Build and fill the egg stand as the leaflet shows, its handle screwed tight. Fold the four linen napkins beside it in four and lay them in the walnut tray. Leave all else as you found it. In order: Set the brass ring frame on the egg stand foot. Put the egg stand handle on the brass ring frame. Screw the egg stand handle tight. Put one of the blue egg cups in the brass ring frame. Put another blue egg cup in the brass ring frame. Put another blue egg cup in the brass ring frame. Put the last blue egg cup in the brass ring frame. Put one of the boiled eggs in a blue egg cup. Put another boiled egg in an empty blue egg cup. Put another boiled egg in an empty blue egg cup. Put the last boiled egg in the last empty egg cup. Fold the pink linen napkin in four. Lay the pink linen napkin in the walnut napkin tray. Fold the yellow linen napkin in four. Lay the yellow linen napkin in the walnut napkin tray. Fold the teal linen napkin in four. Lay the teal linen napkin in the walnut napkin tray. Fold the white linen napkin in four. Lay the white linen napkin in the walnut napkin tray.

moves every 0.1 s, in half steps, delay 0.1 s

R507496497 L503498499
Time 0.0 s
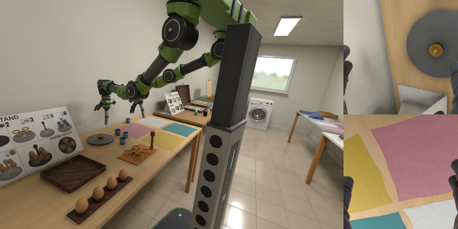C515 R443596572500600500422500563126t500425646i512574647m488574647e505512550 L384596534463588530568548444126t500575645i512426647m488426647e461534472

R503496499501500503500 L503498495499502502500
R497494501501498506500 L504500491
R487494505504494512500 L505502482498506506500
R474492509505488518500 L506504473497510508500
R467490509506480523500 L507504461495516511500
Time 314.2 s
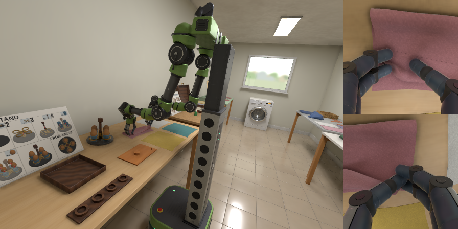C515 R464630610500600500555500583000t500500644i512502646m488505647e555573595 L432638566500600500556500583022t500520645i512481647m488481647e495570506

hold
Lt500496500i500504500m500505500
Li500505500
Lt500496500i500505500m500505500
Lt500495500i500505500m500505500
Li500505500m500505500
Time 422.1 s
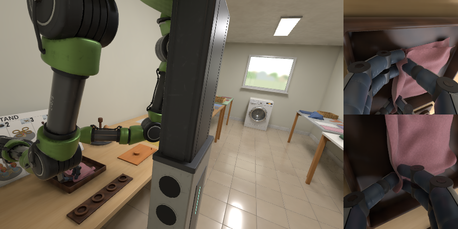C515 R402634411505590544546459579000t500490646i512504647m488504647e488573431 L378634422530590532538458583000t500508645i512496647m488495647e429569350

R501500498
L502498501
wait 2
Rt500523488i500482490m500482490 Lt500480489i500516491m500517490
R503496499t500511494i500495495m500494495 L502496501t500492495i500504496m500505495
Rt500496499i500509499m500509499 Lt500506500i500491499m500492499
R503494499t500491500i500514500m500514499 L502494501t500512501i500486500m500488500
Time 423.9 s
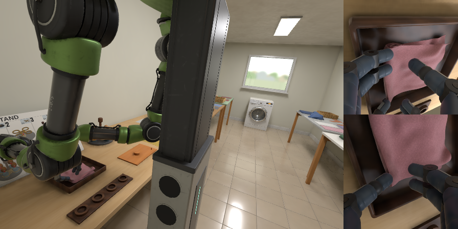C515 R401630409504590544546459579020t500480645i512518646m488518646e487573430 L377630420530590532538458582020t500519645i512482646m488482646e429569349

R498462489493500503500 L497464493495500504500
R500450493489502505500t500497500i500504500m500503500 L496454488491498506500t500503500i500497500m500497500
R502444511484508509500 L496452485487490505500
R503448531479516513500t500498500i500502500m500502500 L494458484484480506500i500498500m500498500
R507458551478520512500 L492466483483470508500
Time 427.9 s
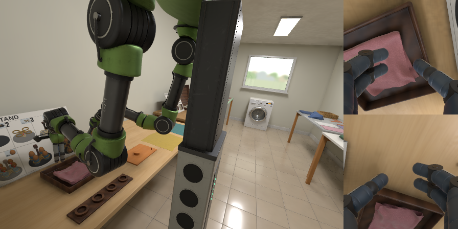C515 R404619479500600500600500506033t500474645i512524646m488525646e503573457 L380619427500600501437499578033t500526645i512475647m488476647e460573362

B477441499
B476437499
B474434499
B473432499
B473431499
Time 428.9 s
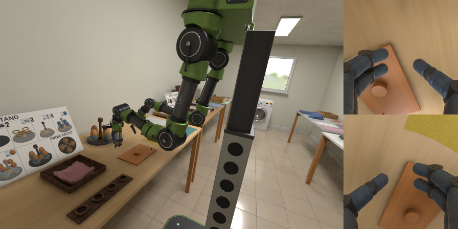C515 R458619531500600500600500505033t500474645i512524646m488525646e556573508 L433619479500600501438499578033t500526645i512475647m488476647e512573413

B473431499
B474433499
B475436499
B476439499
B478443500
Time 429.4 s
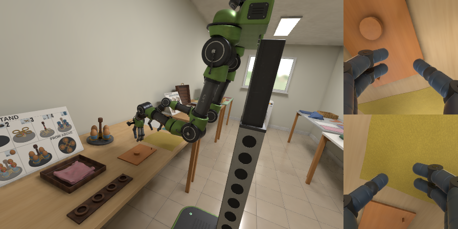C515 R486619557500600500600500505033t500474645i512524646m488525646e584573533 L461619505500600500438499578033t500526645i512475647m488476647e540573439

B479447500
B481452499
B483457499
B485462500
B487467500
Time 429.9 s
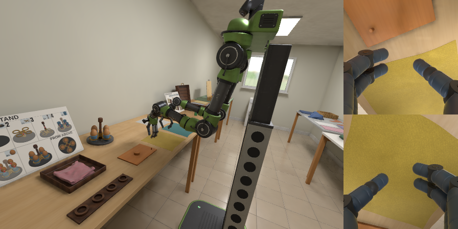C515 R506619576500600500600500505033t500474645i512524646m488525646e605573553 L481619524499600500438499579033t500526645i512475647m488476647e560573458

B490473499
B492479499
B494486500
B497492500
hold
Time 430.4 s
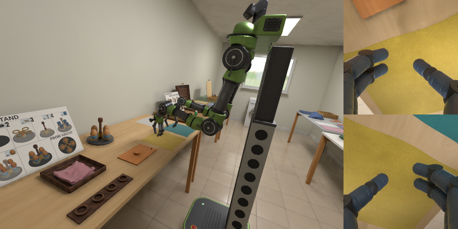C515 R515619585500600500600500504033t500474645i512524646m488525646e615572563 L490619533500600500438499579033t500526645i512475647m488476647e571573468

hold
hold
hold
hold
hold
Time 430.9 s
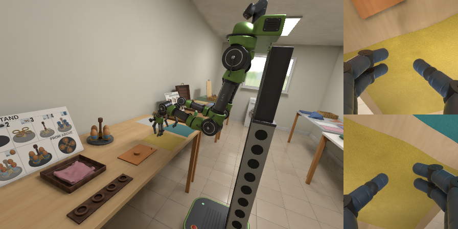C515 R515619585500600500600500504033t500474645i512524646m488525646e616573563 L490619532500600501438499579033t500526645i512475647m488476647e571573468

hold
hold
hold
R503502499 L501502498
R504508501500502500500 L503508499500498500500
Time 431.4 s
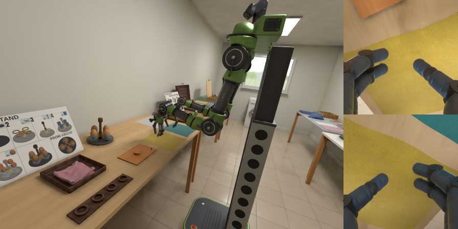C515 R515619585500600500600500504033t500474645i512524646m488525646e616573563 L490619533500600501438499579033t500526645i512475647m488476647e571573468

R506516502500504500500 L504516501500496500500
R508524503501506498500 L506526502498494499500
R509534504501508498500 L505534503498492499500
R509540504501510498500 L505540503498492499500
R511544502499512497500 L503542502498490499500
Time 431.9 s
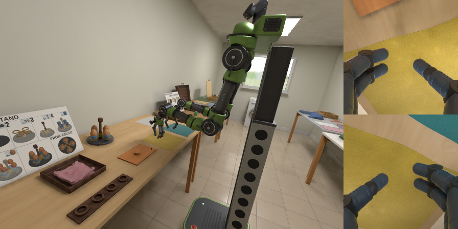C515 R516623586501600500600499501033t500474645i512524646m488525646e617573563 L490624533500600500435500576033t500526645i512475647m488476647e571573468

R509544501498512499500 L504544501498490499500
R506544499500512500500 L504544501500492500500
R503544499500510500500 L503544499500494500500
R501542498 L503540499500496500500
R502536501500506500500 L500534500500496500500
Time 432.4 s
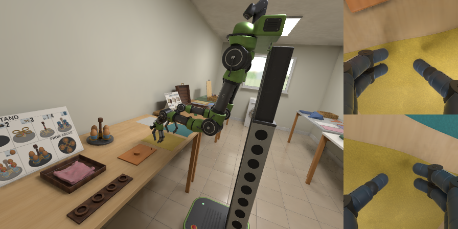C515 R517633586502600499600498492033t500474645i512524646m488525646e617573562 L491633533501600499431502572033t500526645i512475647m488476647e571573469

R502526501 L500526500
R502516501 L501518498
R501508498 L503508499
hold
hold
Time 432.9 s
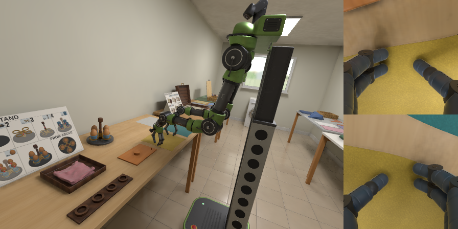C515 R517638586502600500600498490033t500474645i512524646m488525646e617573563 L491638533501600499430502571033t500526645i512475647m488476647e571573469

hold
R503500499 L501500498
L501502498498500499500
R503502499
R501502498501500498500t500504500i500496500m500496500 Lt500496500i500504500m500504500
R501502498501498498500 L503502499498502499500i500505500m500505500
R501500498501496498500t500504500i500496500m500496500 L502502501498504499500t500496500i500505500m500505500
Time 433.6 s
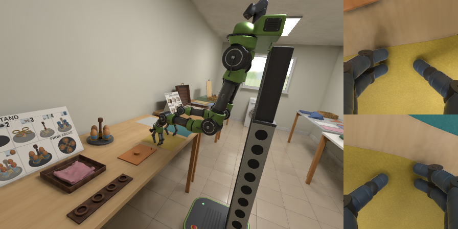C515 R517638586502600500600498490032t500475645i512524646m488524646e617573563 L491638533501600499430502571032t500525645i512476647m488476647e571572469

R501500498500494500500t500504500i500496500m500496500 L502502501498508499500t500496500i500505500m500505500
R501500498500492500500t500504500i500496500m500496500 L503502502500508500500t500496500i500505500m500505500
R501500498500492500500t500504500i500496500m500496500 L504502501500508500500t500496500i500505500m500505500
R502500497500492500500t500504500i500496500m500496500 L504500501500508500500t500496501i500505500m500505500
R502500497500492500500t500504500i500496500m500496500 L503500499500508500500t500497501i500505500m500505500
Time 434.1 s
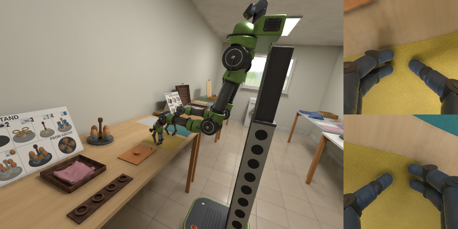C515 R517638586502600500600498495019t500481645i512517646m488518646e617573563 L491638534501600498433502574018t500519645i512484647m488484647e570572470

R501500498500492500500t500504500i500496500m500496500 L503500499501508498500t500496501i500505500m500505500
R501500498500492500500t500504500i500496500m500496500 L502502501501508498500t500495500i500505500m500505500
R499500497500492500500t500504500i500496500m500496500 L502502501500508500500t500495500i500505500m500505500
R499500497500492500500t500504500i500496500m500496500 L503502502498508499500t500495500i500505500m500505500
R499500497500492500500t500504500i500495500m500496500 L504502501498508499500t500495500i500505500m500505500
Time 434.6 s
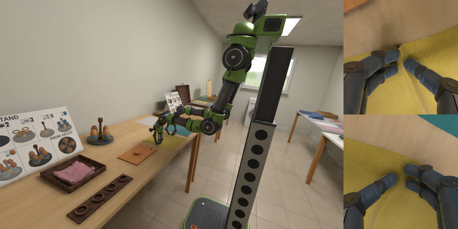C515 R517638585502600500600498500008t500487645i512512646m488512646e616573563 L491638534501600498438502578005t500512645i512490647m488490647e570572470

Rt500504500i500495500m500496500 Lt500495500i500505500m500505500
Rt500504500i500495500m500495500 Lt500495500i500506500m500505500
Rt500504500i500495500m500495500 Lt500495500i500506500m500506500
Rt500504500i500495500m500495500 Lt500495498i500504498m500505498
Rt500504500i500495500m500495500 Lt500485493i500512494m500513494
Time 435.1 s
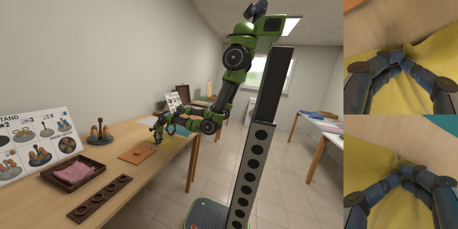C515 R517638585502600500600498504000t500492645i512506647m488507647e616573563 L491638534502600498441503580000t500508646i512496648m488495648e570572470

Rt500505500m500494500 Lt500476486i500519489m500520489
Rt500502499i500498499m500498499 Lt500474485i500520489m500521488
Rt500511495i500491496m500490496
Rt500520489i500484492m500483491 Lt500476486
Rt500525485i500480489m500479489
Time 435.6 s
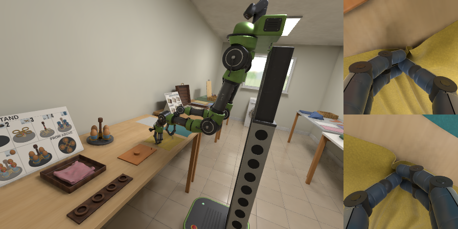C515 R517638585502600500600498504000t500494646i512502647m488505647e616573563 L491638534502600498441503580000t500505645i512498646m488496647e570572470

hold
Lm500521489
Rt500520488
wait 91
R503498499 L501500498
R503494499 L501498498
R501490498500498500500 L501492498502500501500
R500484500 L501486498
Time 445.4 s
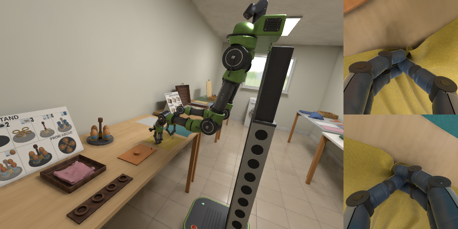C515 R517638585502600500600498504000t500499643i512500646m488501646e616573563 L491638534502600498441503580000t500505645i512498646m488497647e570572470

R500482500 L503482499502502501500
R500478500 L502478501
R501480498500498500500 L502478501
R501480498 L500480500502502501500
R501484498 L500484500
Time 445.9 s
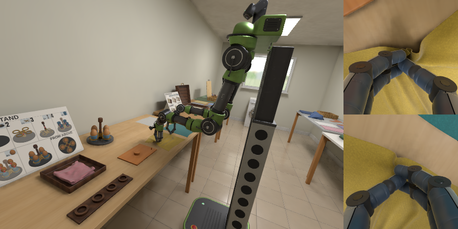C515 R516634585502600500600498505000t500499643i512500646m488501646e616573563 L491634534501600498441502581000t500505645i512498646m488497647e570572469

Rt500500501i500501499m500500499
R501494498 L501494498
Ri500501499m500500499
Rt500502499i500498499m500498499
Rt500501499i500499499m500498499 L503498499
Rt500498500i500501500m500500499
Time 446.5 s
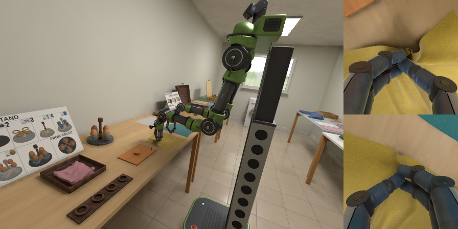C515 R516633585502600500600498506000t500497644i512504646m488504646e616573563 L491633534501600499442501581000t500505645i512498646m488497647e570573469

Rm500500499
Rt500499500i500499500m500499500
Rt500501500
Rt500499500i500501500m500499500
R503500499t500490501i500510501m500509501
R504500498500504500500t500481501i500523501m500522501
R505502496500506500500t500471501i500528501m500527500
R503504495499508502500t500477500i500522500m500523500
R504506493499508502500
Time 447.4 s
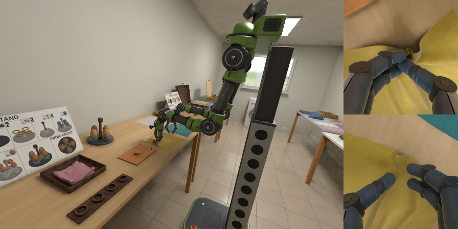C515 R517633585502600500600498504024t500480646i512521647m488520647e617573563 L491633534501600499442501581000t500505645i512498646m488497647e570573469

R504506493500510500500
R506506494500510500500
R506504494500510500500m500500499
R506504494500510500500
R503504495502510501500
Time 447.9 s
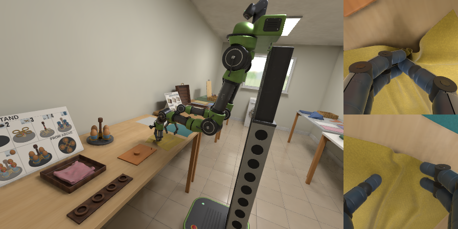C515 R517634584502600500600498497051t500465645i512533647m488533647e618573562 L491633534501600499442501581000t500505645i512498646m488497647e570573469

R503504495502508501500
R503504495500506500500
R503502495500506500500
R504502498
R503504499
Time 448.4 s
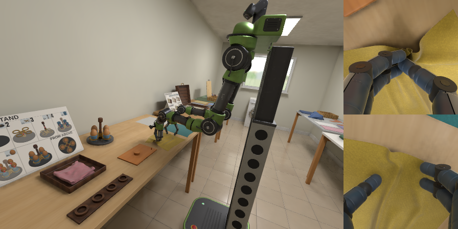C515 R518635583502600500600498491050t500465645i512533647m488533646e618573562 L491633534501600499442501581000t500505645i512498646m488497647e570573469

R503506499
R503508499
R501506498
R501506498
R501506498
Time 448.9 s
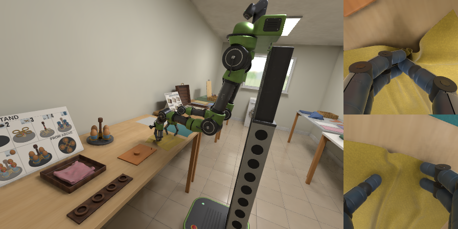C515 R518637583502600500600498490050t500465645i512533647m488533646e619573562 L491633534501600499442501581000t500505645i512498646m488497647e570573469

R503506499
R502504501
R502504501
hold
R501502498
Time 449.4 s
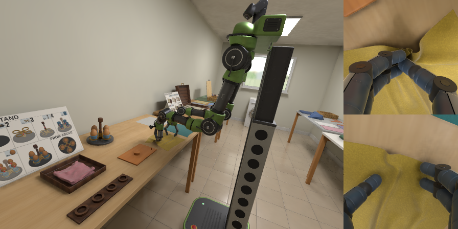C515 R518638583502600500600498490050t500465645i512533647m488533646e619573562 L491633534501600499442501581000t500505645i512498646m488497647e570573469

Rt500500501i500499500
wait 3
Rt500502500i500498500m500499501
Rt500505500i500495500m500496501
R502502497498498499500i500495500
R502502497499496497500t500505500i500495500m500495500
Rt500505500i500494500m500494500
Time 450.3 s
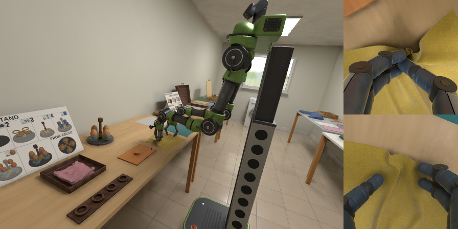C515 R518638583501600500600499491044t500469646i512530647m488530647e618573562 L491633534501600499442501581000t500505645i512498646m488497647e570572469

R503502499501496498500t500505500i500494500m500494500
Rt500505500i500494500m500494500
R504502498500496500500t500505500i500494500m500494500
R504502498498496499500t500505500i500494500m500494500
R502502497499496497500t500505500i500494500m500494500
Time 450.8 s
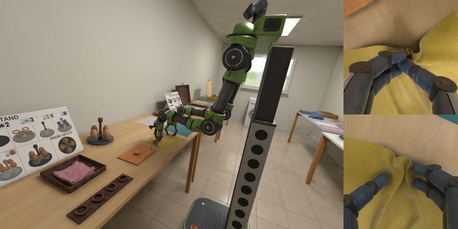C515 R517638582501600500600499493029t500475646i512522647m488522647e618573562 L491633534501600499442501581000t500505645i512498646m488497647e570573469

R501502498499496497500t500505500i500494500m500494500
R501502498501496498500t500505500i500494500m500494500
Rt500505500i500494500m500494500
R504502498500496500500t500505500i500494499m500494499
Rt500505500i500494499m500494499
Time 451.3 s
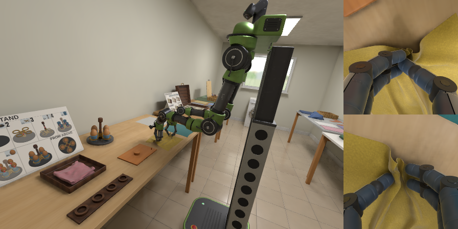C515 R517638582502600500600498496014t500483645i512513647m488514647e618573562 L491633534501600499442501581000t500505645i512498646m488497647e570573469

R504502498500496500500t500505500i500495500m500494500
R502502497501496498500t500505500i500495500m500495500
Rt500505500i500495500m500494500
Rt500501500i500494500m500493499
Rt500499500i500494500m500493499
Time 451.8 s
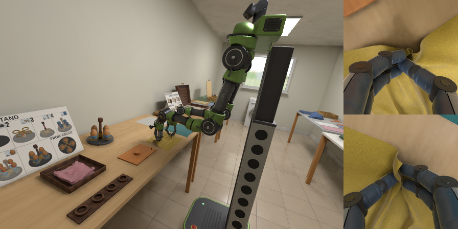C515 R517638582502600500600498498001t500489646i512507647m488508647e617573562 L491633534501600499442501581000t500505645i512498646m488497647e570572469

Rt500501499i500498499m500498499
Rt500511496i500493496m500492496
Rt500520490i500487492m500486492
R503502499t500526486i500481489m500481489
Ri500482490
Rm500481490
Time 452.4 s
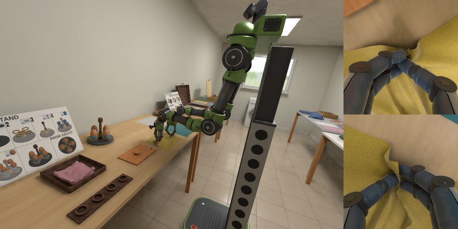C515 R517638582503600500600497499000t500489645i512504646m488505647e617573562 L491633534501600499442501581000t500505645i512498646m488497647e570573469

hold
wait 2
R503498499 L501496498
R503496499500498500500 L501494498
R502488501t500523488 L501490498
R499480502499496502500 L501484498500502500500
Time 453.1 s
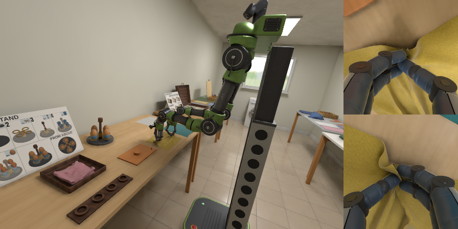C515 R517638582503600500600497499000t500491644i512503646m488504646e617573562 L491632534501600499442501581000t500505645i512498646m488497647e570573469

R498470503499494502500 L501478498
R498464503501494503500 L501472498502502501500
R498460503501494503500 L498466499502502501500
R496458502501494503500 L499464497
R495456504501494503500 L498462499
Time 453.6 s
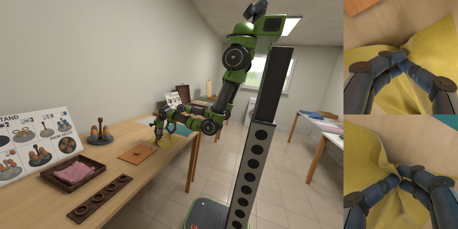C515 R517632582501600500600499502000t500491645i512503646m488504646e618573562 L491628534501600500443501582000t500505645i512498646m488497647e571573469

R494456506499494502500 L498462499500502500500
R494456506 L497460501
R494456506500496500500 L497460501
R495456504500496500500 L494460501500502500500
R494456506 L494462501
